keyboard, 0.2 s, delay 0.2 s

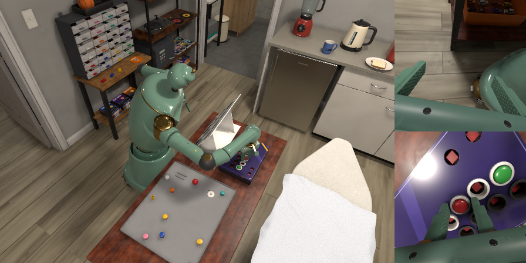R 318 1143 933, 0 100 0, -89 0 -45, 36. L -69 1372 1570, 45 77 -45, -71 0 -70, 110. Base. Camera 1930, 2 71 71, 100 -3 0

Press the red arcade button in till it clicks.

R> r3
